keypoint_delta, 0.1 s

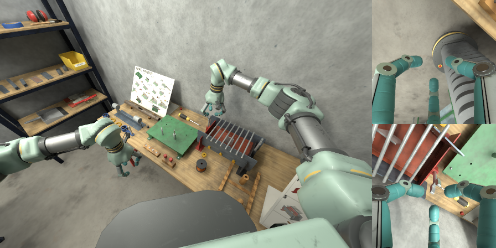R 140 472 534, -1 100 1, -88 -1 48, 36, tips 0 -26 132, 22 13 132, -22 13 132. L -259 560 270, 3 100 -3, 88 -1 47, 44, tips 0 30 147, 26 -15 147, -26 -15 146. Base. Camera 1522, 0 72 69, 100 0 0

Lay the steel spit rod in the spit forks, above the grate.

R500500500500500500500500500t500501501i500500500m500500500 L522504477507501486485500521t500500500i500500500m500500500 B500500500
